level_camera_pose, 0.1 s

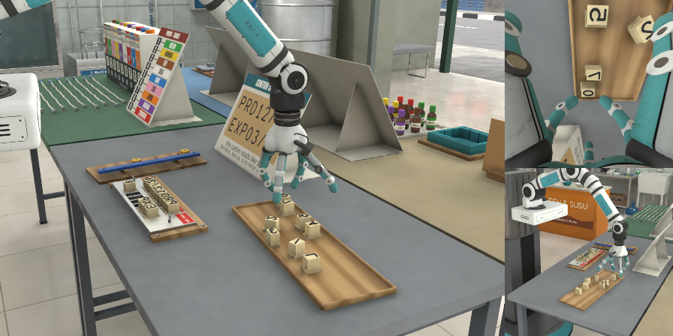R 78 466 1180, 0 100 0, -86 0 51, 158, tips 0 -119 127, 112 -36 129, 16 21 147, -69 95 130, -25 -8 147. Base. Camera 530, 0 34 94, 100 0 0
R520616545500600500414500551158t500500500i500500500m500500500r500500500l500500500 B500500500

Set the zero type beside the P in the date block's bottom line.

R520620545r500500501
